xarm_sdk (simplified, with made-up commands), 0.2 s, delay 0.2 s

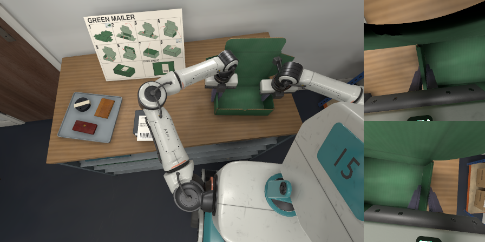R 497 -74 31, 18 -8 -98, 8 -99 9, 22. L 481 164 16, -5 5 -100, 8 -99 -5, 12. Base. Camera 46 234 819, 35 9 -93, 11 -99 -5
right.set_servo_cartesian([497.4, -74.1, 30.7, 174.7, -9.9, 5.2])
right.set_gripper_position(144)
left.set_servo_cartesian([481.3, 163.6, 16.1, -176.9, 2.8, 5.0])
left.set_gripper_position(79)
base.move(0.0, 0.0, 0.0)

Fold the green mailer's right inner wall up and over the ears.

right.set_servo_cartesian([498.0, -76.1, 30.5, 173.7, -10.1, 5.4])
right.set_gripper_position(120)
left.set_servo_cartesian([481.3, 164.5, 15.3, -175.8, 2.9, 5.2])
left.set_gripper_position(60)
base.move(0.0, -0.1, 0.0)
